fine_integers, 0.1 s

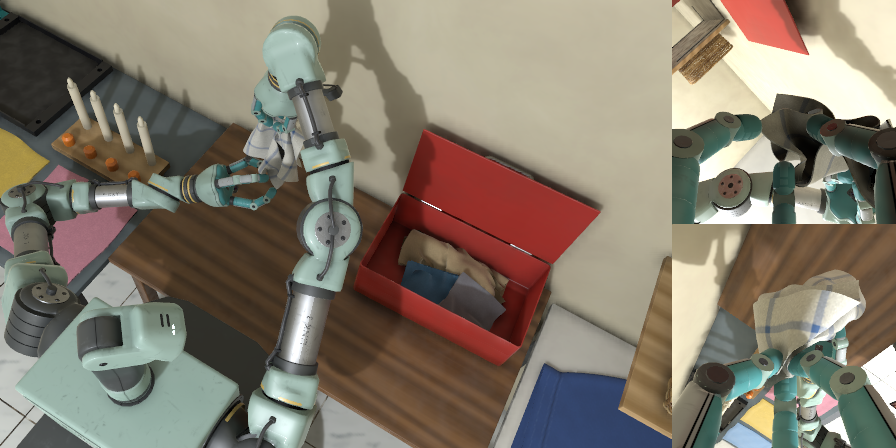R 548 84 374, 15 20 -97, -99 -4 -16, 3, tips 0 -9 148, 6 6 148, -9 7 149. L 513 84 223, 44 -83 35, 88 47 1, 39, tips 0 28 146, 24 -14 147, -24 -14 147. Base. Camera -84 -304 1232, 49 18 -85, 49 -87 10
54818,8439,37403,-21005,19871,418,298,0,-885,14819,576,579,14810,-932,667,14862,51294,8354,22265,6608,10815,-9322,3916,0,2780,14649,2372,-1380,14654,-2382,-1372,14673,0,0,0

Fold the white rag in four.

54844,8440,37387,-21007,19868,421,1658,0,1183,13638,-1785,-973,12985,1454,-820,13077,51922,7465,22609,6607,10820,-9315,3983,0,2837,14715,2398,-1397,14664,-2409,-1390,14683,2,2,0
